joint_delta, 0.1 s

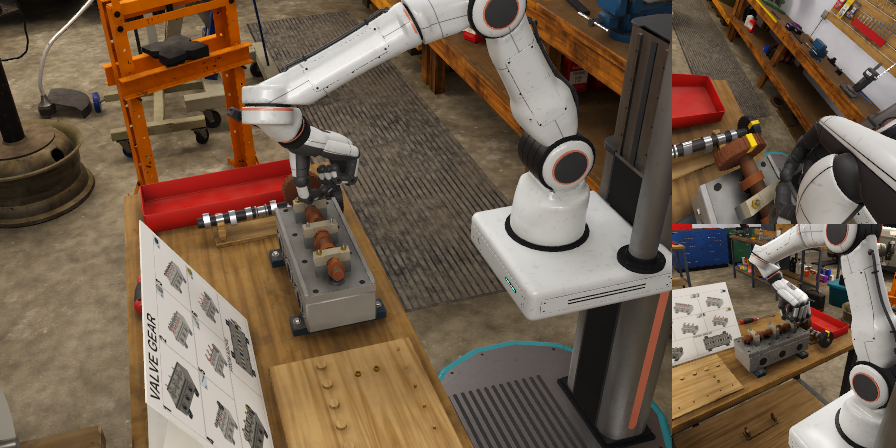R joints 1 20 93 -60 121 108, 513 -92 151, 1 1 -100, -84 -54 -1, 0, tips 25 54 154, 26 79 157, 9 62 96, -14 58 86, -30 57 77. Torso joints 472. Base. Camera 758 1172 958, -17 -81 -56, -97 24 -5

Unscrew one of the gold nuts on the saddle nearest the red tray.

R458425604475341408501t500507497i501492496m500501497r500501498l500501499 B500500500
